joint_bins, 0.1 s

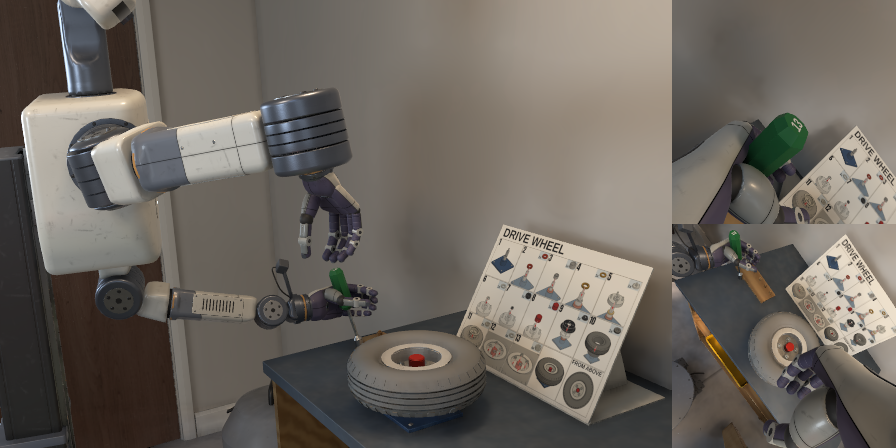R joints 105 49 -100 132 84 -74 53, 385 -127 1192, -29 -18 -94, 80 49 -34, 39, tips 15 19 124, 21 73 125, 4 74 125, -13 74 122, -28 76 109. L joints -7 11 -5 85 37 13 65, 578 241 970, 81 -58 0, -58 -81 2, 35, tips 15 -7 125, 21 -57 125, 4 -57 126, -13 -57 121, -28 -60 109. Torso joints 880. Base. Camera 85 -1429 1562, 24 94 -24, 96 -26 -6

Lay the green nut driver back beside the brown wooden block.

128 128 128 128 128 128 128 104 128 128 128 128 128 128 128 128 128 128 128 128 128 128 128 129 128 128 127 128 128 128 93 128 128 128 128 128 128 128 128 128 128 128 128 128 128 128 128 128 128 128
